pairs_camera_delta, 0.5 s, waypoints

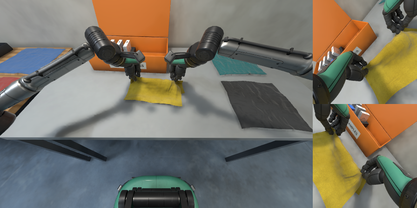R 90 -112 484, 1 60 80, -34 -75 57, 0, tips 15 49 121, 24 57 124, 4 55 124, -12 52 122, -28 55 109. L -99 -116 486, -1 60 80, -34 75 -56, 0, tips 16 -47 121, 22 -58 125, 3 -53 124, -13 -51 122, -28 -53 109. Base. Head 0 38. Camera 368, 0 -60 -80

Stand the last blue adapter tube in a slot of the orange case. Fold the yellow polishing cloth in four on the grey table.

R: position x=+0 y=-6 z=+28 rotation rx=+0.2 ry=+0.0 rz=+0.0 thumb thumb_x=+5 thumb_y=+23 thumb_z=-14 index index_x=-3 index_y=-16 index_z=-7 middle middle_x=+0 middle_y=-7 middle_z=-3 ring ring_x=+0 ring_y=+0 ring_z=+0 little little_x=+0 little_y=+0 little_z=+0 | L: position x=+0 y=-5 z=+28 rotation rx=+0.1 ry=+0.0 rz=+0.0 thumb thumb_x=+3 thumb_y=-24 thumb_z=-14 index index_x=-2 index_y=+18 index_z=-7 middle middle_x=+1 middle_y=+7 middle_z=-3 ring ring_x=+0 ring_y=+0 ring_z=+0 | base forward=+0 left=+0 turn_left=+0.0 | head pan=+0.1 tilt=+0.0
